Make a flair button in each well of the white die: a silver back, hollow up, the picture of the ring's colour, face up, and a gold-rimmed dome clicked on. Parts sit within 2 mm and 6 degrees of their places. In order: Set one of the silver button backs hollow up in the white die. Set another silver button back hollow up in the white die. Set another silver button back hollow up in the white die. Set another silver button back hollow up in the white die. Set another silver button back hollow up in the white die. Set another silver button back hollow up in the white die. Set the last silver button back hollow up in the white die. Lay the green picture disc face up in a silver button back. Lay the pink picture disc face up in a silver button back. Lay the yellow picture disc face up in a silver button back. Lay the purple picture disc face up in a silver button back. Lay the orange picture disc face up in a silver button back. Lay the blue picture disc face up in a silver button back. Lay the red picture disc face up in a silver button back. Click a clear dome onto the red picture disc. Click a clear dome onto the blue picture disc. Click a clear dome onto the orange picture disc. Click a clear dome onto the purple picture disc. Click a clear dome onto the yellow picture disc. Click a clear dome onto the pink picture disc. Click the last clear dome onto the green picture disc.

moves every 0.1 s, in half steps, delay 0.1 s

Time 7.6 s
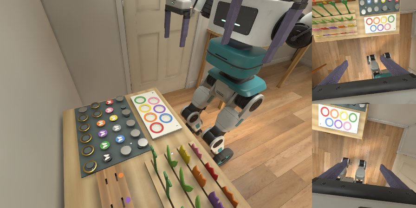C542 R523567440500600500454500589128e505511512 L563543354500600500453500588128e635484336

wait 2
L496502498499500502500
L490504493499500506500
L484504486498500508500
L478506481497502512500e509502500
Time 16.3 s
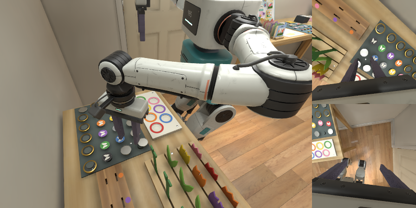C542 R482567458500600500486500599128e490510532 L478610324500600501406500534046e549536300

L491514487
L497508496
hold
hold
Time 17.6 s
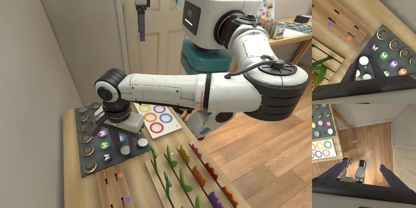C542 R482567458500600500486500599128e490510532 L476618320500600500406500534046e548538301

hold
L500500500500500500486
hold
hold
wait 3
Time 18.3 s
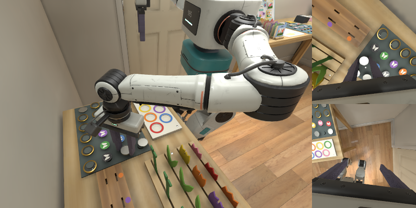C542 R482567458500600500486500599128e490510532 L476618320500600500406500534036e548538301

hold
L500500500500500500495
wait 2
L500488500
L503476504
L517470517
L532474531
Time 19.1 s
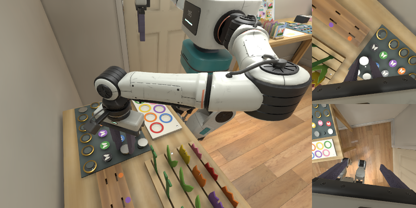C542 R482567458500600500486500599128e490510532 L476614321500600500406500534036e549537300

L550482548
L562490560
L567496565e530496497
L565500564
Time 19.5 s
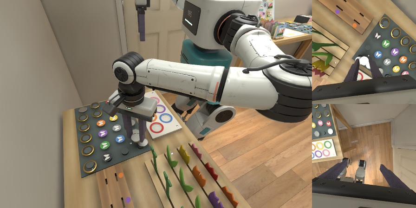C542 R482567458500600500486500599128e490511532 L486611330499600500406499534036e555537299

L561502559
L551506551
L537512535
L523520522
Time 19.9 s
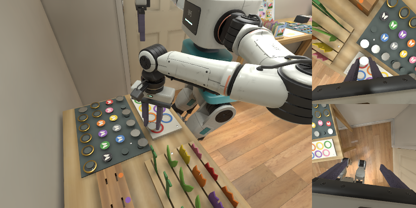C542 R482567458500600500486500599128e490510532 L499611343499600500406499534036e560537298

L511524510
L501524503
L500520500
L500512500
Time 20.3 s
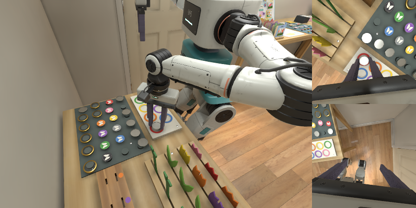C542 R482567458500600500486500599128e490510532 L502617346500600500406500534036e560538298

hold
hold
L499502502500500500510
L499502502500500500509
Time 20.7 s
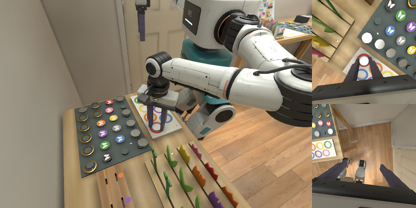C542 R482567458500600500486500599128e490510532 L502617345500600500406500534036e560538298

hold
hold
hold
hold
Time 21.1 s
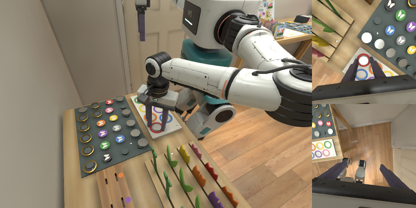C542 R482567458500600500486500599128e490510532 L502618346500600500406500534045e560538298

hold
hold
L501502498
L501506498
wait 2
L500490500
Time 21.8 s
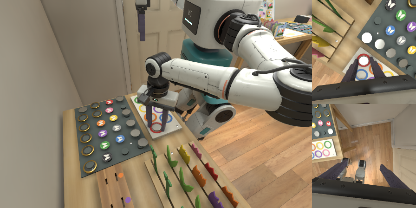C542 R482567458500600500486500599128e490510532 L502618346500600500406500534045e560538298

L499476497
L489468486500498500500
L479472470500494500500
L467482453500492500500
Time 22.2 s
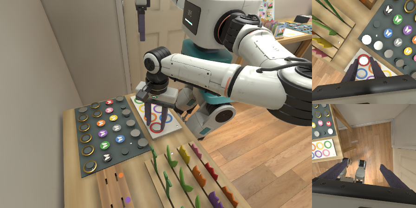C542 R482567458500600500486500599128e490510532 L500612342500600500405500532045e561537298

L460490444500492500500
L459496446500492500500
L467500453500492500500
L476508467
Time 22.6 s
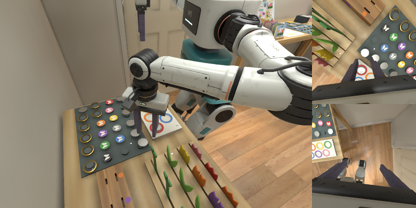C542 R482567458500600500486500599128e490510532 L493611332500600501404500527045e560537298

L485516480497496501500
L493516490
L499510497
hold
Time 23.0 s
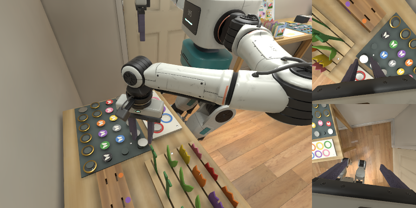C542 R482567458500600500486500599128e490510532 L490614328500600500403500524045e558538299

hold
hold
L500510500
L500520500
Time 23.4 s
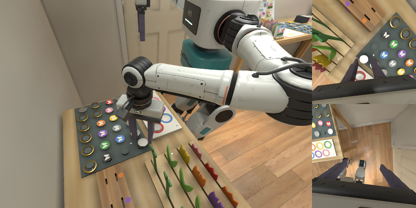C542 R482567458500600500486500599128e490510532 L490614328500600500403500524045e558538299

L500518500
L500512500
hold
hold
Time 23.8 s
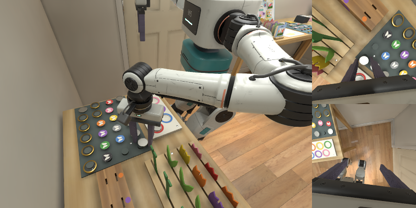C542 R482567458500600500486500599128e490510532 L490618328500600500403500524045e558538299

L500500500502500501487
hold
hold
hold
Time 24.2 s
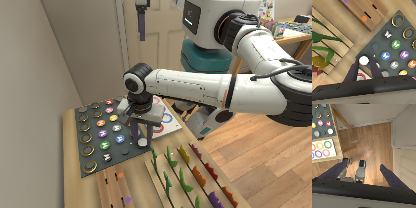C542 R482567458500600500486500599128e490510532 L490618328500600500403500524036e558538299

hold
L500500500498500499495
hold
L500500500500500500500
hold
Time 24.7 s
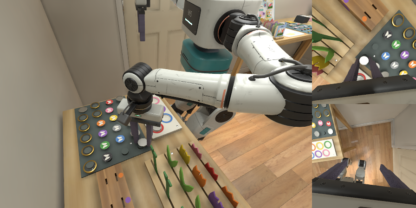C542 R482567458500600500486500599128e490510532 L490618328500600500403500524036e558538299

L500498500
L500486500
L503476504
L513472519
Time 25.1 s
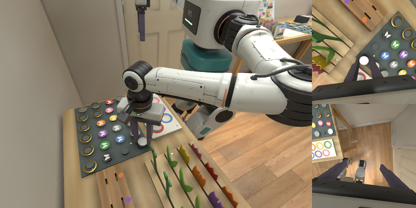C542 R482567458500600500486500599128e490510532 L490615328500600500403500524036e559538298

L527474537
Re500502500 L542482557e512490499
L553492571
L556498577
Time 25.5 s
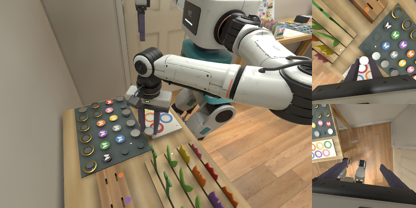C542 R482567458500600500486500599128e490510532 L497611338499600499403499524036e561537298

L556500577
L551502570
L543504560
L531512543
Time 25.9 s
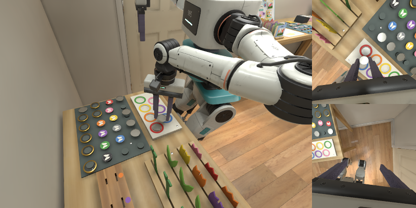C542 R482567458500600500486500599128e490511532 L510611355500600499403500524036e559537299

L519520526
L508524511
L504524502
L500518500
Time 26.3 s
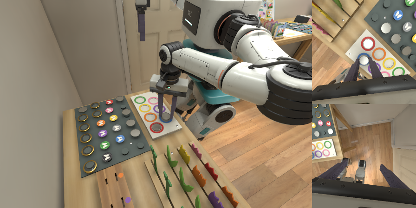C542 R482567458500600500486500599128e490511532 L513616359500600500403500524036e557538299

L498512499
hold
L500502500
hold
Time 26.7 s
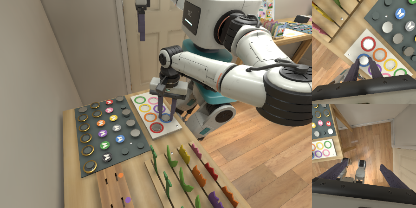C542 R482567458500600500486500599128e490511532 L512618359500600500403500524036e556539299

hold
L500500500500500500510
L500500500500500500509
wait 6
L500488500
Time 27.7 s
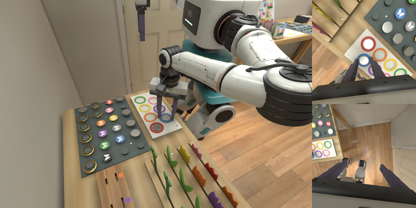C542 R482567458500600500486500599128e490511532 L512618359500600500403500524045e556539299

L496474498
L482470487500502500500
L463474476500504500500
L445484463500506500500
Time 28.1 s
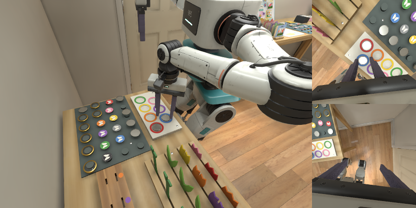C542 R482567458500600500486500599128e490511532 L508612356500600500403500526045e557537299

L429492453500506500500e482488505
L424496449500506500500
L424498449500506500500
L431502454500506500500
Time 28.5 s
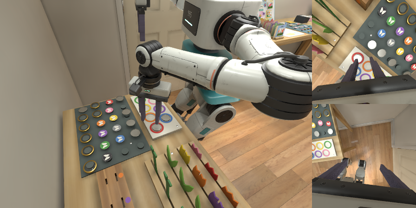C542 R482567458500600500486500599128e490511532 L492611345501600501405500530045e552535300

L441502461499506502500
L458508472
L475516482499504502500
L488516492
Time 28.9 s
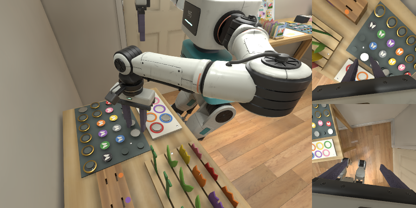C542 R482567458500600500486500599128e490511532 L483612339500600501406500533045e547536301

L496508498
hold
L502502501
hold
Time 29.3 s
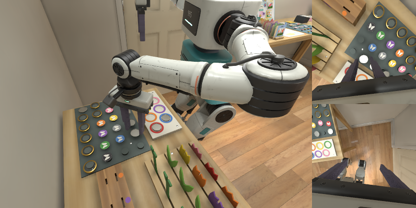C542 R482567458500600500486500599128e490511532 L482614339500600500406500534045e547536301

L500500500
L500500500
L500510500
L502520501
L502518501
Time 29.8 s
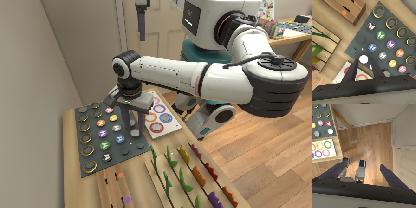C542 R482567458500600500486500599128e490511532 L482615339500600500406500534045e547537301

L500510500
L500504500
L500502500
L500500500500500500487
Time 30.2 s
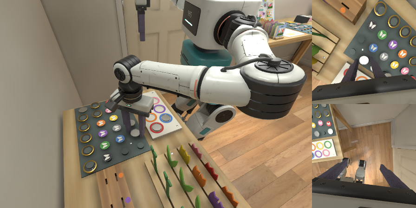C542 R482567458500600500486500599128e490511532 L482617339500600500406500534045e546537301

L500500500
hold
hold
hold
hold
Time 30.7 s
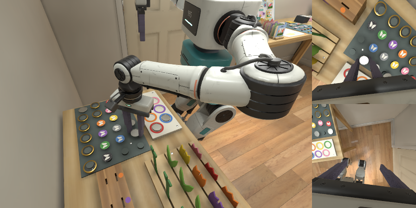C542 R482567458500600500486500599128e490511532 L482617339500600500406500534036e547537301

hold
L500500500500500500495
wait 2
L500488500
L501476503
L512470517
L523474535
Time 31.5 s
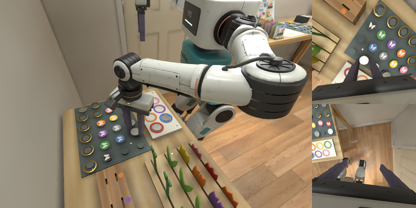C542 R482567458500600500486500599128e490511532 L483614339500600500406500534036e547536301

L536482555
L544492567
L542498566
L537502557e484494506
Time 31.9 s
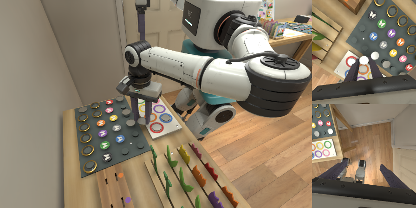C542 R482567458500600500486500599128e490511532 L491611352499600500406499534036e546536301

L527512541501500498500e484492506
L517520526e490502502
L508524511
L503524504
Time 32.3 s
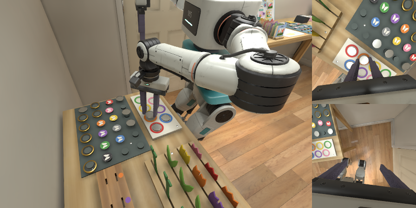C542 R482567458500600500486500599128e490511532 L496614360500600500406500534036e543536302

L500520500
L498512499
hold
hold
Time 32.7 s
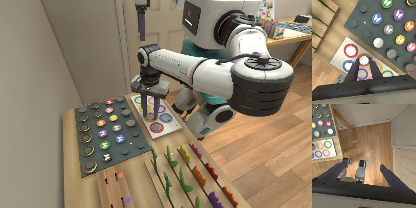C542 R482567458500600500486500599128e490511532 L496617360500600500406500534036e543537302

hold
L500500500500500500510
L500500500500500500509
hold
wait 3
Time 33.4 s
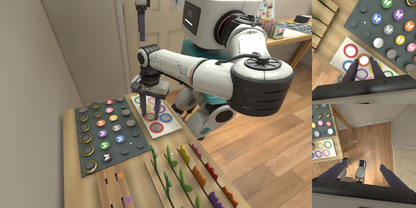C542 R482567458500600500486500599128e490511532 L496617360500600500406500534045e543537302

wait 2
L500488500
L498476499
L484472492
L465474486
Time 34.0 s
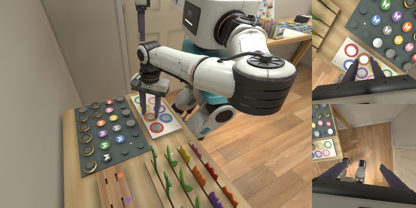C542 R482567458500600500486500599128e490511532 L496614359500600500406500534045e543536302

L448482478
L438492473
L438498473
L447502477
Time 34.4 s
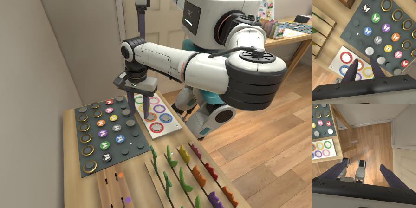C542 R482567458500600500486500599128e490511532 L482611354501600500406500534045e538535304

L462510482
L476516489
L489514495
L498508499e500494500
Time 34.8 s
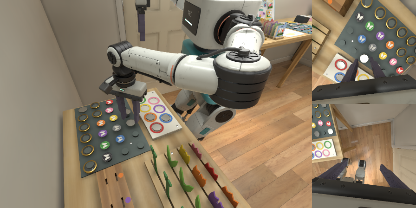C542 R482567458500600500486500599128e490511532 L476613351500600500406500534045e535536305

L500504500
hold
hold
hold
L500510500
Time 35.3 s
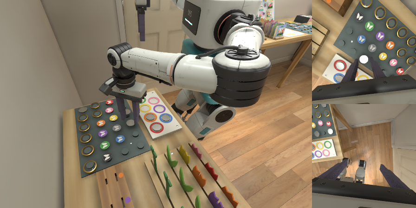C542 R482567458500600500486500599128e490510532 L476614351500600500406500534045e535535306

L500520500
L500520500
L500512500
hold
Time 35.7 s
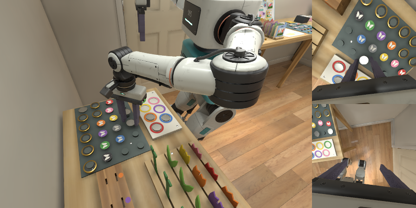C542 R482567458500600500486500599128e490510532 L476617351500600500406500534045e535536306

hold
L500500500500500500487
hold
hold
hold
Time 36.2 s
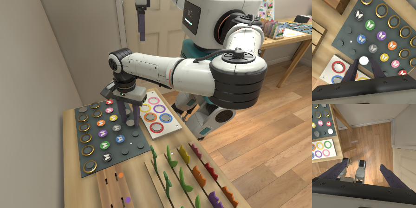C542 R482567458500600500486500599128e490510532 L476618351500600500406500534036e535536306

hold
hold
L500488500500500500495
L501474503
L516470512
